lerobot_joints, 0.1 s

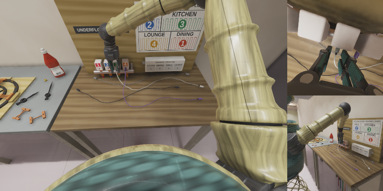R joints 123 12 47 88 -52 -62 63, 798 29 121, 1 0 -100, -16 -99 0, 30. Torso joints 599. Base. Head -12 49. Camera 127 -17 594, 64 -14 -76, -22 -98 0
{"j1.pos": 123.0, "j2.pos": 12.0, "j3.pos": 47.4, "j4.pos": 88.1, "j5.pos": -52.1, "j6.pos": -62.2, "j7.pos": 63.3, "grip.pos": 26, "t1.pos": 599.4, "forward.pos": 0.0, "left.pos": 0.0, "turn_left.pos": 0.0, "pan.pos": -12.4, "tilt.pos": 49.3}

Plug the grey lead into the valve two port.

{"j1.pos": 123.6, "j2.pos": 11.4, "j3.pos": 49.7, "j4.pos": 88.7, "j5.pos": -52.7, "j6.pos": -64.6, "j7.pos": 57.7, "grip.pos": 26, "t1.pos": 599.9, "forward.pos": 0.0, "left.pos": 0.0, "turn_left.pos": 0.0, "pan.pos": -12.3, "tilt.pos": 49.3}
